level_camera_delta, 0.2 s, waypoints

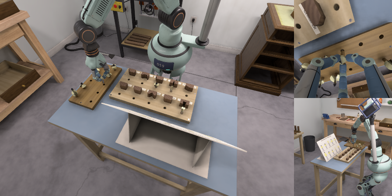R -254 551 570, 0 100 0, -96 0 -29, 14, tips 0 -14 146, 13 8 146, -13 8 147. Base. Camera 612, -1 79 61, 100 1 0

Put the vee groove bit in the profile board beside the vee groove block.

R511497488500500500487t500511495i488492493m515492492 B500500500
